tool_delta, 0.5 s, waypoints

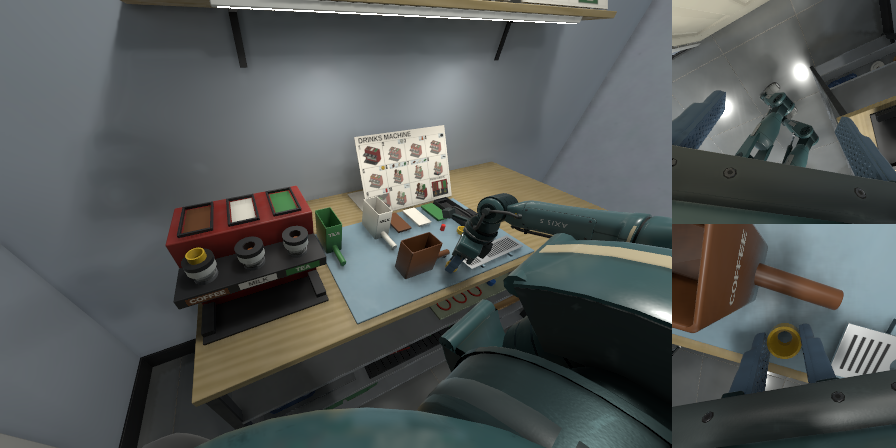R 332 492 444, -14 99 10, 61 0 80, 31. L -505 180 -52, 1 100 1, 27 -1 96, 110. Base. Head -34 38. Camera 530, 0 62 79, 100 0 0

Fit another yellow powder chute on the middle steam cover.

R519489425500500501471 L500500500 B500500500 E501500
